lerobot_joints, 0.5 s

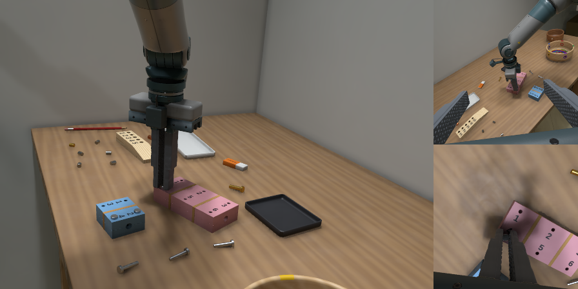R joints -66 135 34 81 -63 57 19, 660 -462 44, 0 0 -100, 0 -100 0, 11. L joints 129 24 -118 105 -22 15 -44, 602 -125 414, 20 -86 -47, -98 -19 -7, 128. Torso joints 657. Camera 11 -798 392, 89 32 -34, 36 -93 7
{"right_j1.pos": -65.9, "right_j2.pos": 135.3, "right_j3.pos": 33.6, "right_j4.pos": 80.6, "right_j5.pos": -62.8, "right_j6.pos": 56.6, "right_j7.pos": 19.3, "right_grip.pos": 8, "left_j1.pos": 129.0, "left_j2.pos": 24.5, "left_j3.pos": -117.6, "left_j4.pos": 105.0, "left_j5.pos": -22.2, "left_j6.pos": 15.0, "left_j7.pos": -43.6, "left_grip.pos": 100, "t1.pos": 656.9}

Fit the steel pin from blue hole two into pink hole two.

{"right_j1.pos": -64.4, "right_j2.pos": 135.1, "right_j3.pos": 33.4, "right_j4.pos": 81.2, "right_j5.pos": -62.6, "right_j6.pos": 57.5, "right_j7.pos": 19.4, "right_grip.pos": 20, "left_j1.pos": 129.0, "left_j2.pos": 24.5, "left_j3.pos": -117.6, "left_j4.pos": 105.1, "left_j5.pos": -22.2, "left_j6.pos": 15.0, "left_j7.pos": -43.6, "left_grip.pos": 100, "t1.pos": 656.9}
